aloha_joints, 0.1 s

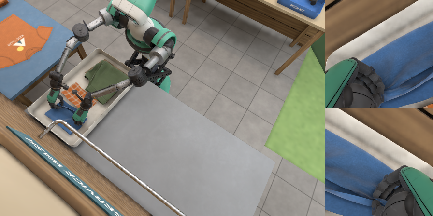R joints 100 13 -115 38 105 -35 21, 762 -110 23, 1 17 -99, 99 11 3, 6, tips 17 42 120, 21 60 123, 4 66 124, -12 66 122, -28 68 109. L joints 106 12 -121 54 82 -37 66, 735 62 24, 5 -17 -98, -99 -11 -3, 0, tips 18 -50 116, 21 -59 122, 4 -61 122, -12 -66 121, -28 -68 109. Torso joints 194. Base. Camera 749 725 1234, -34 -23 -91, -66 75 6
[1.844, 0.217, -2.120, 0.945, 1.424, -0.653, 1.146, 0.00, 0.018, -0.050, 0.116, 0.021, -0.059, 0.122, 0.004, -0.061, 0.122, -0.012, -0.066, 0.121, -0.028, -0.068, 0.109, 1.741, 0.235, -2.002, 0.666, 1.841, -0.604, 0.375, 0.07, 0.017, 0.042, 0.120, 0.021, 0.060, 0.123, 0.004, 0.066, 0.124, -0.012, 0.066, 0.122, -0.028, 0.068, 0.109, 0.194, 0.000, 0.000, 0.000]

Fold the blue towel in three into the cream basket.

[1.840, 0.213, -2.114, 0.931, 1.431, -0.654, 1.132, 0.00, 0.019, -0.061, 0.111, 0.021, -0.049, 0.119, 0.004, -0.057, 0.121, -0.012, -0.061, 0.121, -0.028, -0.063, 0.109, 1.726, 0.216, -1.983, 0.620, 1.854, -0.615, 0.341, 0.00, 0.020, 0.064, 0.109, 0.021, 0.046, 0.118, 0.004, 0.057, 0.122, -0.012, 0.062, 0.122, -0.028, 0.064, 0.109, 0.194, 0.000, 0.000, 0.000]
